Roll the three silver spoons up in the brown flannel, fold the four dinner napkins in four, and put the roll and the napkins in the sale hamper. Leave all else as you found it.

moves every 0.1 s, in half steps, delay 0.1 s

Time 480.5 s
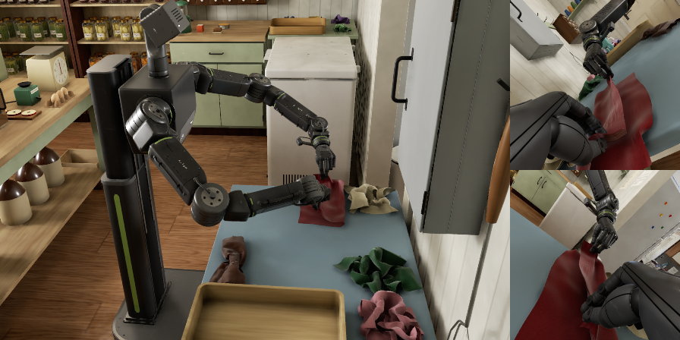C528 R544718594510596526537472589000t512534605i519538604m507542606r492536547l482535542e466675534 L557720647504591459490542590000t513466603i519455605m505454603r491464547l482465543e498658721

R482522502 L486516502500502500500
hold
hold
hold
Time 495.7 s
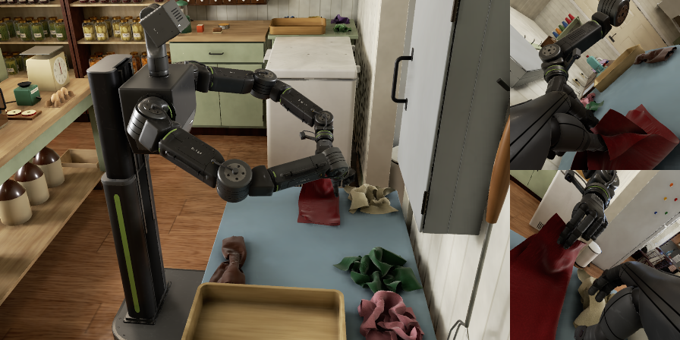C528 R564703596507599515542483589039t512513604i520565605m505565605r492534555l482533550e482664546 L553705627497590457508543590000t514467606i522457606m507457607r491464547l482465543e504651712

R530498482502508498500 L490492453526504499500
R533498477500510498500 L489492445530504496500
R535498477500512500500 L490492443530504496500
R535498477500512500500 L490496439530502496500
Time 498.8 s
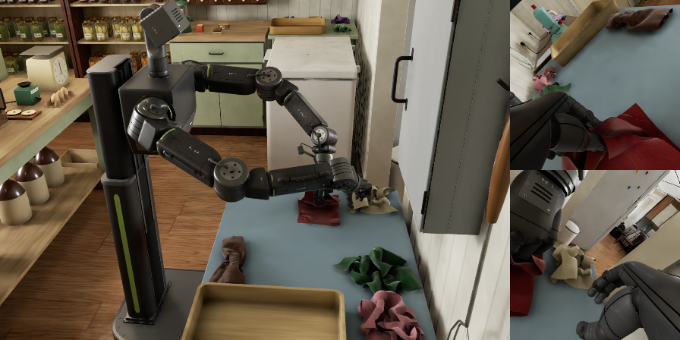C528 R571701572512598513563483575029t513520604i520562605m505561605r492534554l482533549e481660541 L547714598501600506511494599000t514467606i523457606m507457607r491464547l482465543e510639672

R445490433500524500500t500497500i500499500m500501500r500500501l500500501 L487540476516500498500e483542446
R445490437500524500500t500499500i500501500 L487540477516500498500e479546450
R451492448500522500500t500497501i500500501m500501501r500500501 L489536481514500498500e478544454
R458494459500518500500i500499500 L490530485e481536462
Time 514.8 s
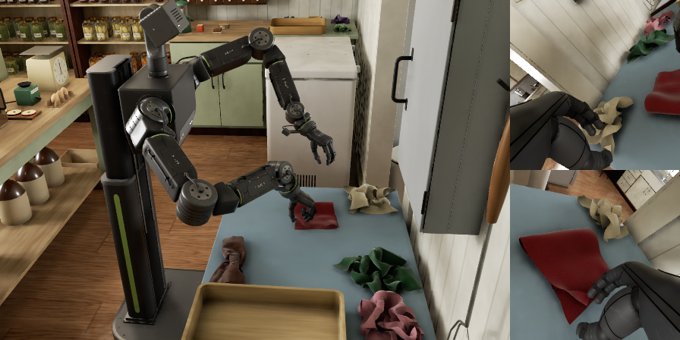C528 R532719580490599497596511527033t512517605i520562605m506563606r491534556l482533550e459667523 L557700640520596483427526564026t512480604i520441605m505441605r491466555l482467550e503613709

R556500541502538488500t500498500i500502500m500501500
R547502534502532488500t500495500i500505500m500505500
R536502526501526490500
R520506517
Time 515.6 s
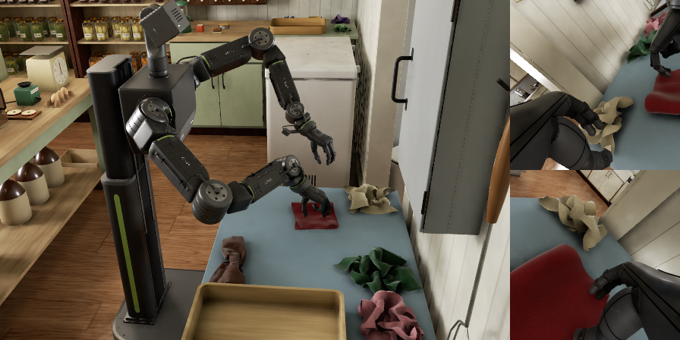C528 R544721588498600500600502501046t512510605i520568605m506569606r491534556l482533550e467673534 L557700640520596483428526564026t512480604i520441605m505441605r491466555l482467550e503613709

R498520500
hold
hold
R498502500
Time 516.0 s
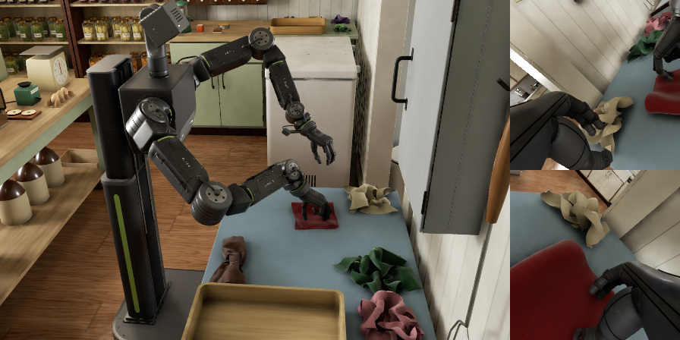C528 R544724588499600500600501501046t512510605i520568605m506569606r491534556l482533550e467675534 L557700640520596483427526564026t512480604i520441605m505441605r491466555l482467550e503613709

hold
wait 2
R498502500
R498504500
R498506500
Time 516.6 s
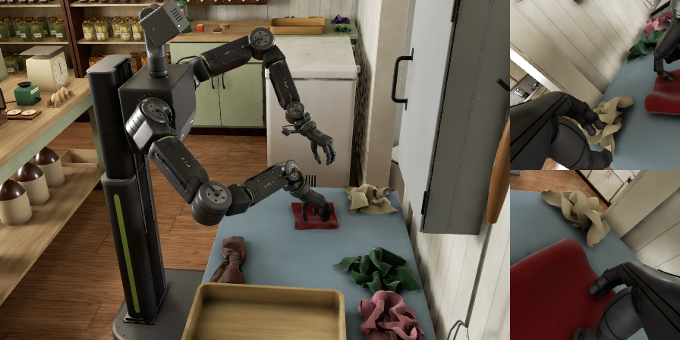C528 R544725588499600500600501501046t512510605i520568605m506569606r491534556l482533550e467675535 L557700640520596483427526564026t512480604i520441605m505441605r491466555l482467550e503613709

R498506500
R498506500
R498506500
hold
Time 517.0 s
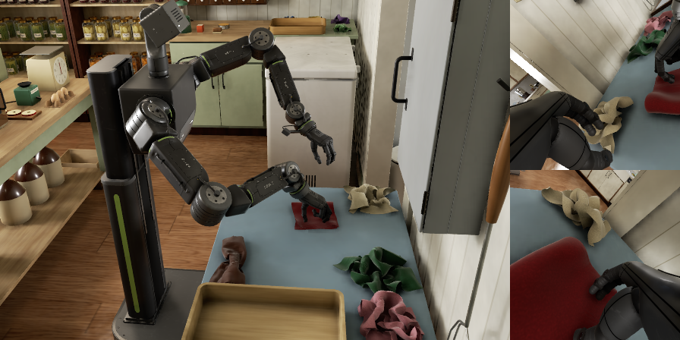C528 R544726588499600500600501501046t512510605i520568605m506569606r491534556l482533550e466675535 L557700640520596483427526564026t512480604i520441605m505441605r491466555l482467550e503613709

Rt501500500
R498498500
hold
Rm499500500
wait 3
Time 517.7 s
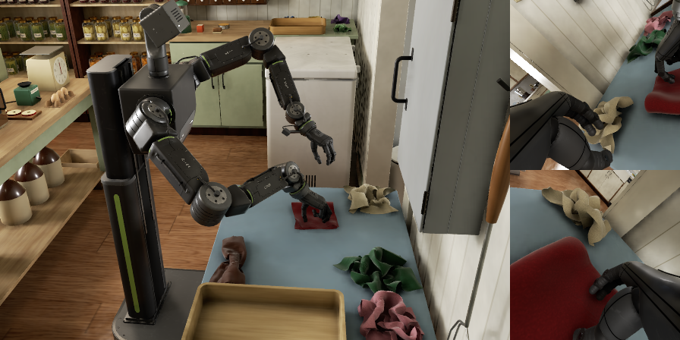C528 R544726588499600500600501501046t513510605i520568605m506569605r491534556l482533550e466676535 L557700640520596483428526564026t512480604i520441605m505441605r491466555l482467550e503613709

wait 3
R498500500
Rm501500500
hold
hold
R495500491502502500500
R491500481
R486500468502504500500
R482500458500504500500
R480500452500504500500m499500500
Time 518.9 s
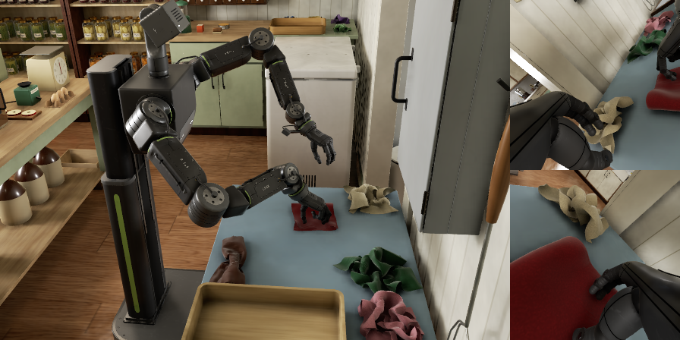C528 R543726585499600501600501500046t513510605i520568605m506569605r491534556l482533550e465675533 L557700640520596482428526564026t512480604i520441605m505441605r491466555l482467550e503613709

R477500449500504500500t499500500
R477500447500504500500
R479500444500504500500
R478500440500504500500
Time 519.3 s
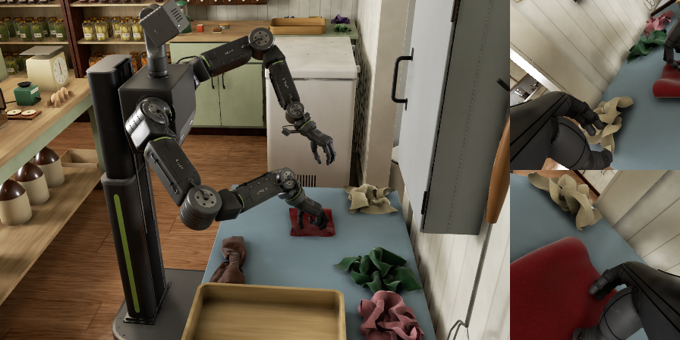C528 R539726578499600501600501497046t513510605i520568605m505569605r491534556l482533550e460674528 L557700640520596482428526564026t512480604i520441605m505441605r491466555l482467550e503613709

R478500436500504500500
R475500433500504500500
R475500431500504500500
R474500425500506500500
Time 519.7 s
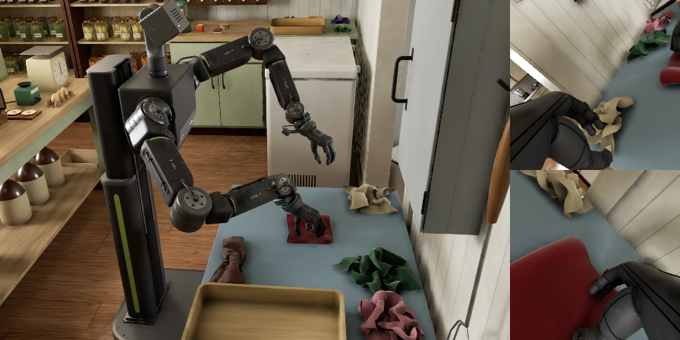C528 R536726568500600501600501495046t513510605i520568605m505569605r491534556l482533550e454672523 L557700640520596482428526564026t512480604i520441605m505441605r491466555l482467550e503613709

R474500423
R472500421500506500500m500500501e459468465
R472500421
R471500419500504500500t500499500
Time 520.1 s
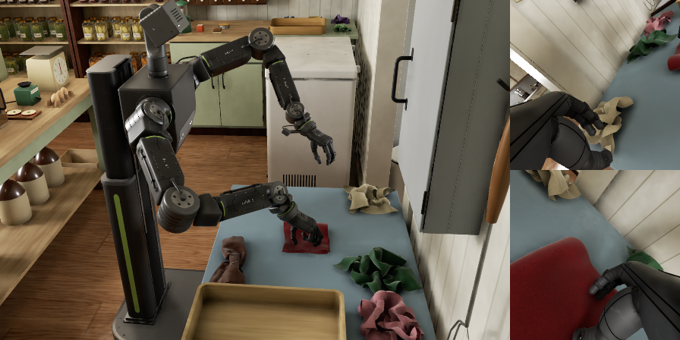C528 R533726556500600501600500493046t513510605i520568605m505569605r491534556l482533550e448668517 L557700640520596482428526564026t512480604i520441605m505441605r491466555l482467550e503613709

R473500419498504500500
R473500417
R473500419500506500500
R472500421
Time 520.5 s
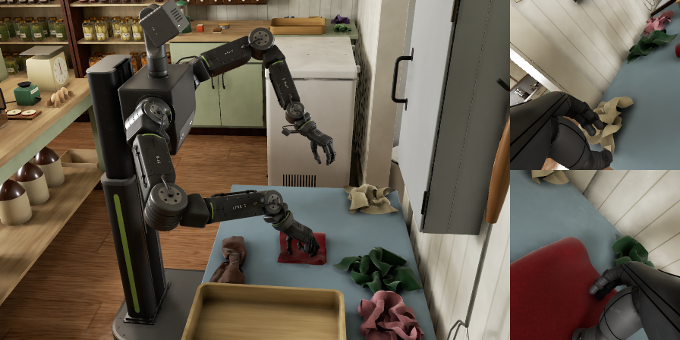C528 R529726544500600500600500491046t513510605i520568605m505569606r491534556l482533550e441663513 L557700640520596483428526564026t512480604i520441605m505441605r491466555l482467550e503613709

R473500421500506500500
R474500423
R476500426
R477500430500504500500
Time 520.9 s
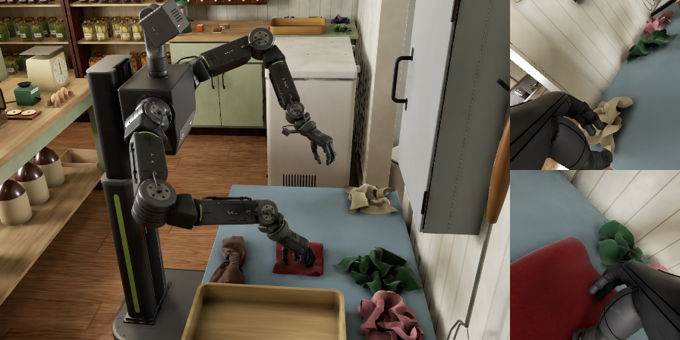C528 R525726532500600501599500488046t513510605i520568605m505569606r491534556l482533550e435658509 L557700640520596483428526564026t512480604i520441605m505441605r491466555l482467550e503613709

R477500434m500500499
R480500438500504500500t499500499
R481500444
R484500452
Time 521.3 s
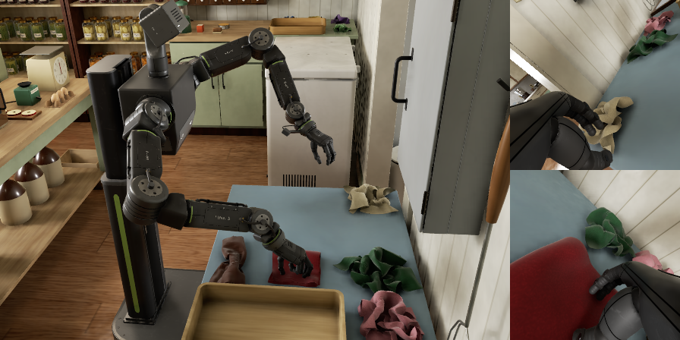C528 R522726522500600501599500487046t513510604i520568605m505568605r491534556l482533550e431654508 L557700640520596483428526564026t512480604i520441605m505441605r491466555l482467550e503613709

R484500458500502500500
R487500463t500500501
R488500469m500500501
hold
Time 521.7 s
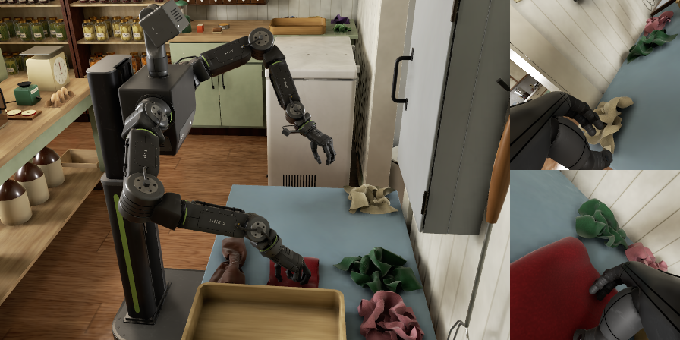C528 R520726515500600501599500486046t512510604i520568605m505569605r491534556l482533550e428652507 L557700640520596483428526564026t512480604i520441605m505441605r491466555l482467550e503613709

R495500491498502500500
R497500496
hold
Rt499501500
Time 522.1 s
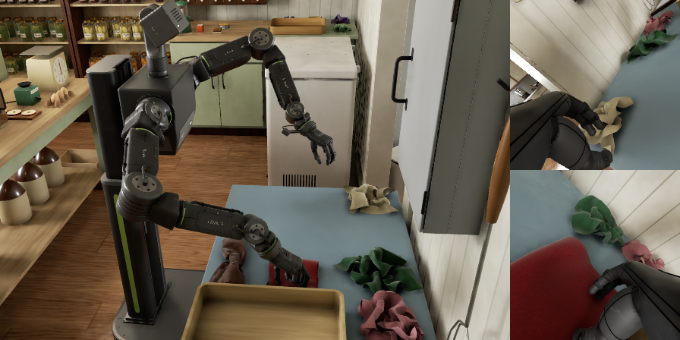C528 R519726513500600500599500485046t513510605i520568605m505568605r491534556l482533550e428652506 L557700640520596483428526564026t512480604i520441605m505441605r491466555l482467550e503613709

hold
R498498502t500501500
R499488504500498500500
R499476504500496500500m500499500
R499462506500494500500t500501500i500499500
R499452508500492500500t500502500i500498500m500498500
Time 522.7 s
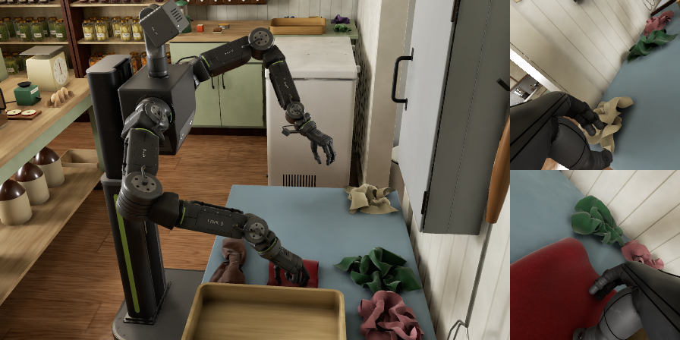C528 R519725513500600500599500486045t512510605i520568605m505568606r491534556l482533550e427651506 L557700640520596483428526564026t512480604i520441605m505441605r491466555l482467550e503613709

R504446518500488498500t500505500m500498500r500500499
R510442527499484496500t500502500i500498500r501500500
R520440546501476492500t500503500i500498500m500498500r500500499
R528436561500470488500t500501500r500500501
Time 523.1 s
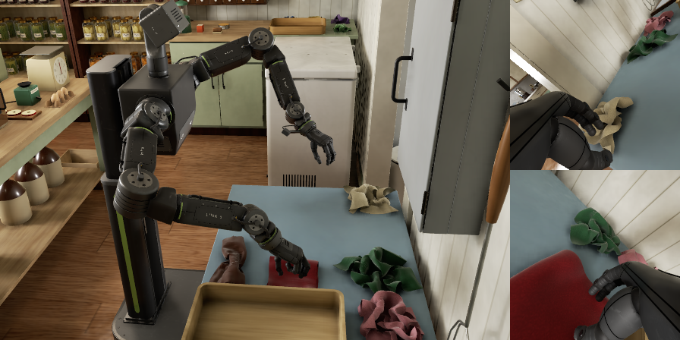C528 R520718515500600500600500491040t513514605i520567605m505566605r492534555l482533550e426648506 L557700640520596483428526564026t512480604i520441605m505441605r491466555l482467550e503613709

R534438576500466486500r499500500
R539442586500462484500
R542452591502462484500t500505499i500497499m500497499r500500499
R544464593502464486500t500501500i500498500m500498500r501500500e541516509
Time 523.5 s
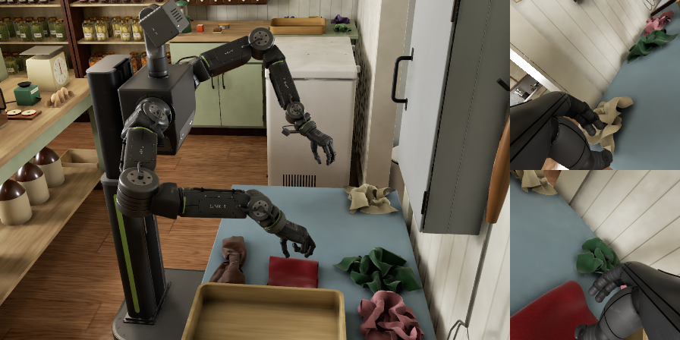C528 R525709525507600501600493507038t513514605i520565605m505565605r491534556l482533550e428648506 L557700640520596483427526564026t512480604i520441605m505441605r491466555l482467550e503613709

R544476593502466488500t500504500i500498500m500498500
R544488593503468490500t500499500
R545494595503470490500
R547498599503470490500t500499500i500499500r499500500
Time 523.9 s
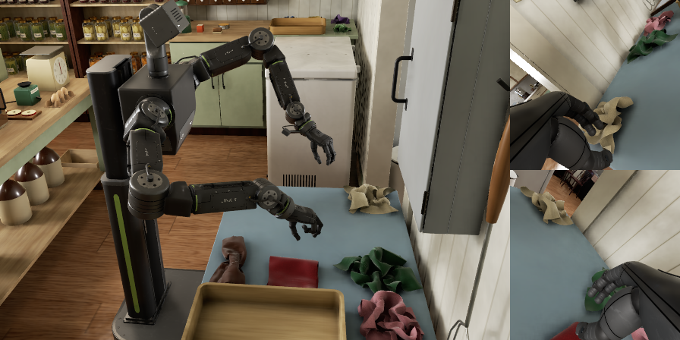C528 R532704539513599504596487526032t513518605i520563605m505562605r492534555l482533550e434651507 L557700640520596483428526564026t512480604i520441605m505441605r491466555l482467550e503613709

R548498605503470492500
R550498608505470491500i501500500
R550498608505470491500t500505500i500498500m500497500
R550498606505472491500t500501500i500499500m500498500
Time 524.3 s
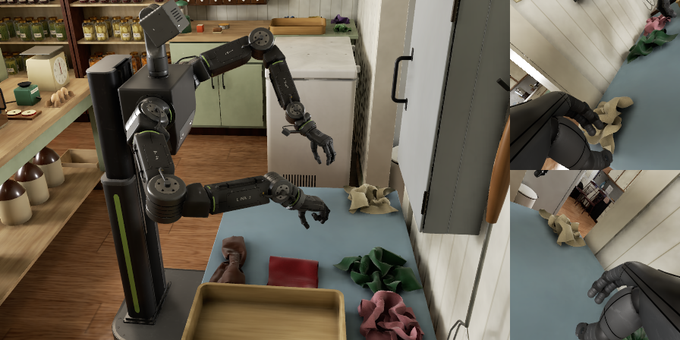C528 R540704554517598508590482540033t513516604i520562605m505562605r491534555l482533550e444656511 L557700640520596483427526564026t512480604i520441605m505441605r491466555l482467550e503613709

R550498602503474492500t500504500i500498500m500498500
R547496597503476494500t500499500i500501500
R542498589503478494500i500499500
R537498580503480496500t499500500i500501500
